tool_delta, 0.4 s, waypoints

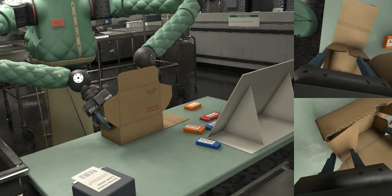R -154 428 1146, 60 74 -29, 73 -36 58, 46. L -25 422 1286, -1 100 2, 65 2 -76, 90. Base. Camera 504, -2 28 96, 100 6 0

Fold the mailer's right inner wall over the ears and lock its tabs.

R512492516528500479499 L502501512501500500499 B500500500
